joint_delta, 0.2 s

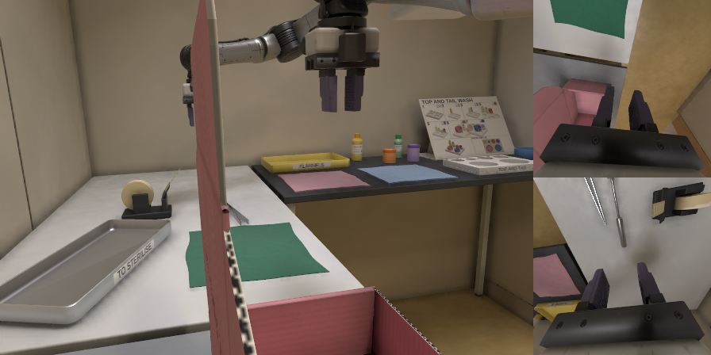R joints 56 40 -70 82 66 -83 -62, 567 -276 245, 0 0 -100, 98 18 0, 45. L joints 19 53 -43 137 53 -103 -20, 311 246 296, 0 0 -100, -99 -13 0, 26. Torso joints 576. Base. Camera 464 819 313, -7 -97 -21, -100 7 -3

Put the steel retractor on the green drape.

R498499499497498503500500 L497500498497496504498500
